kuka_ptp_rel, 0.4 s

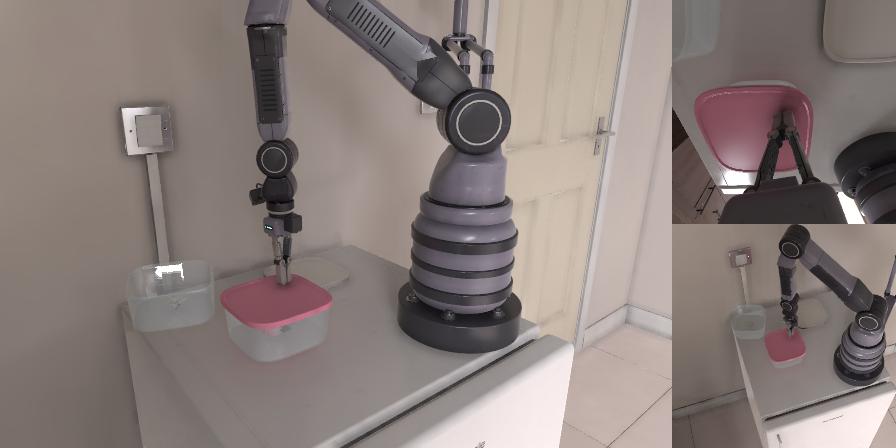R joints -6 46 136 3 -2 -146, 295 29 937, 0 0 -100, -52 -85 0, 0. Camera 98 778 1268, 13 -94 -30, -99 -14 -1

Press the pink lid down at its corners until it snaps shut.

PTP_REL {A1 -0.16, A2 -2.79, A3 0.59, A4 1.47, A5 2.18, A6 -1.31}
